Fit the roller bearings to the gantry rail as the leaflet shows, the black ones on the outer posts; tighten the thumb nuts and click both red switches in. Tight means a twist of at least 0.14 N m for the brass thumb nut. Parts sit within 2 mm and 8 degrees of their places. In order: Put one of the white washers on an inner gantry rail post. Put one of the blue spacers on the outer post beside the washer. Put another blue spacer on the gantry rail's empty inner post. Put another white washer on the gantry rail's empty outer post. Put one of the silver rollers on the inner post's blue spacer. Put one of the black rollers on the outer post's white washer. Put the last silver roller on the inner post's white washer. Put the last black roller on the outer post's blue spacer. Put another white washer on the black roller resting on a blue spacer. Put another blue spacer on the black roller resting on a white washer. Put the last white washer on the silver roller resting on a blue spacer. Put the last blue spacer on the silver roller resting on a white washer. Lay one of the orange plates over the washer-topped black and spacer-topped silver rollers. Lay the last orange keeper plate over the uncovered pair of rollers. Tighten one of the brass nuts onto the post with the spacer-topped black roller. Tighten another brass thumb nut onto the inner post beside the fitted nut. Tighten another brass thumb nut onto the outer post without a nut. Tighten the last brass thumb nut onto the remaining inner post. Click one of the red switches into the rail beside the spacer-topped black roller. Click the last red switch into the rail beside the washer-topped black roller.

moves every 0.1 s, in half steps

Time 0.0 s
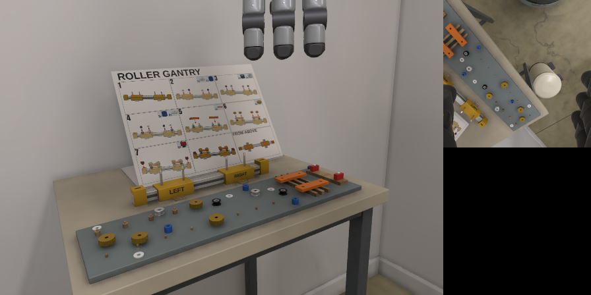C515 R520496357500600500484500401152t500408676i530590678m500590678r470590678e605358324

hold
Ri500503499r500503499
Ri500513494r500513494
Ri500520490r500520490
Ri500527483r500527483
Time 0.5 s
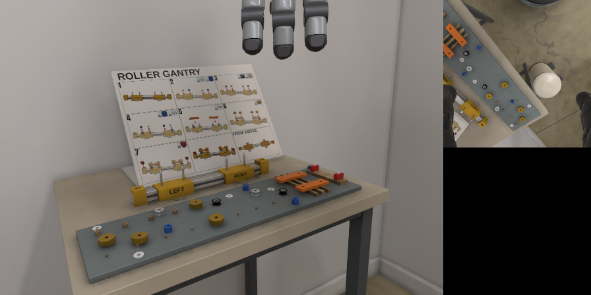C515 R520496357500600500484500401152t500408676i530602673m500590678r470602673e605358324

Ri500521485r500521485
Ri500513490r500513490
Ri500507494r500507494
hold
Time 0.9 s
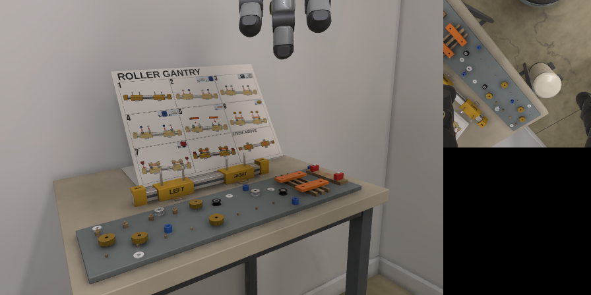C515 R520496357500600500484500401152t500407676i530624658m500590678r470624658e605358324

hold
R498484507500514500500t500504500m500497500
R494460517500536500500t500507500i500502498m500493500r500502498
R491436525500554500500t500510500m500490500
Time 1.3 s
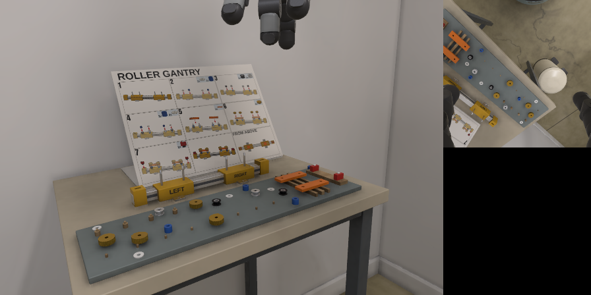C515 R519492358500600500472500404151t500411676i530622659m500586679r470622659e606357323

R489426529500564500500t500510499m500490499
R488420534499570499500t500509499m500490499
R488420534499570499500t500508500m500490500
R489430529500560500500t500507500m500496500
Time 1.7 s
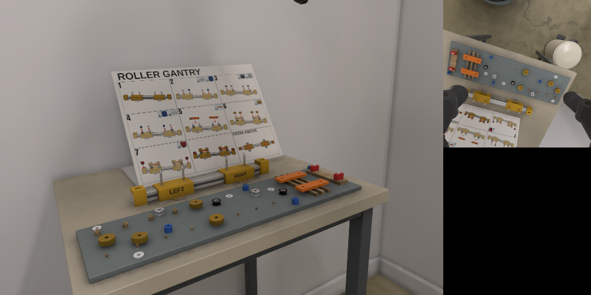C515 R516474366500600500426500433124t500424676i530622660m500571678r470622660e608355319

R494446522501546499500t500501500m500498500
R497466514501528499500t500504501i500501499m500485501r500501499
R497486506500512500500t500497500i500503497m500498500r500503497
Rt500501500
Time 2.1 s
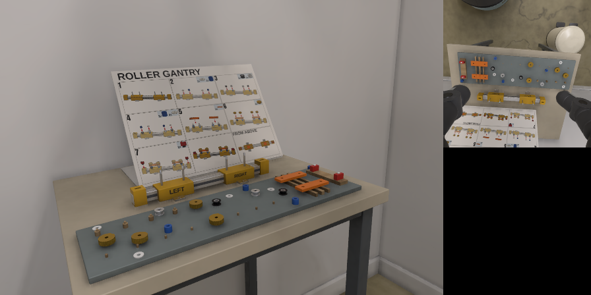C515 R516468368500600500415500448116t500425677i530621661m500565679r470621661e609355318

Rt500503500m500501500
Rt500502499m500501499
R497514506500494500500t500503499m500497500
R494536514500482500500t500505500m500494500
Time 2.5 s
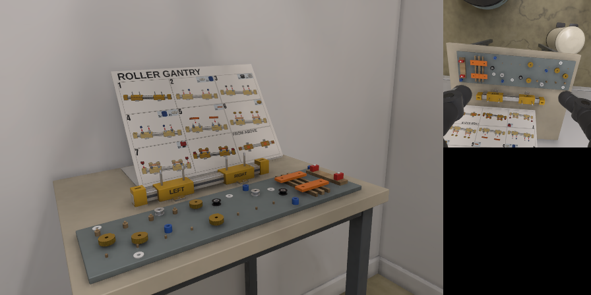C515 R515469369500600500416500445113t500429676i530621660m500565678r470621660e609355318

R489554521500474500500t500508500m500491500
R487562524500470500500t500511500m500489500
R487564524500468500500t500510500m500489500
R488564525500468500500t500508500m500489499
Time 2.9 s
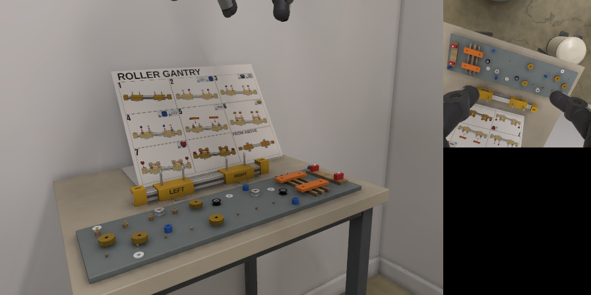C515 R513482374500600500431500428090t500439676i530621660m500552678r470621660e602359325

R488564525500468500500t500507500m500489494
R487564524501468501500t500507500m500489489
R488564522501468501500t500508500m500489486
R488564525501468501500t500509498m500490488
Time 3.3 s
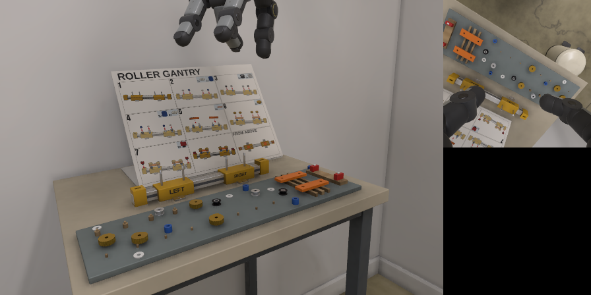C515 R510496379501600500450500413066t500447676i530621660m500536665r470621660e596365333

R488564525501468501500t500510493m500490493
R487566524500468500500t500511488m500490497
R488566522500468500500t500511485m500490499
R489564524500468503500t500510488m500490500
